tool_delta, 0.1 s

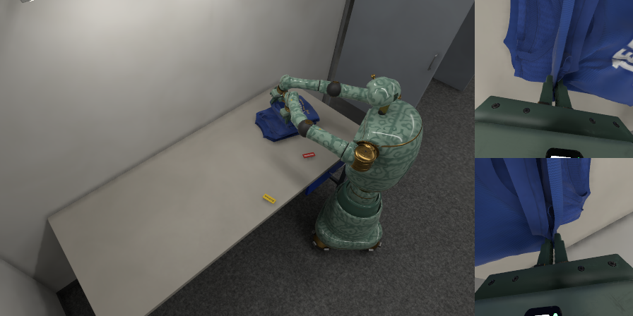R 207 1416 1643, -35 92 17, -85 -24 -47, 5. L 286 1416 1451, -2 100 8, 91 -2 41, 7. Base. Camera 2342, -2 77 63, 100 3 0

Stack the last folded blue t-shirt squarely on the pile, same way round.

R501506508498498501495 L500493506501500501498 B500500500
